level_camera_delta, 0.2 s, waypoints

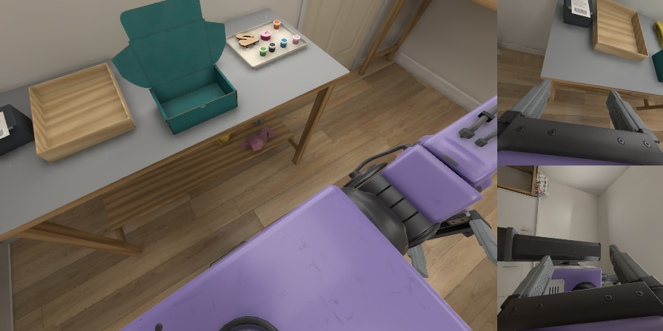R 350 384 17, -39 -35 -85, 52 -85 11, 94. L -566 376 33, -22 68 70, 88 -16 44, 94. Base. Camera 553, 0 88 47, 100 0 0

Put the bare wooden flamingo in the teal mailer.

R483561566558484549500 L500500500
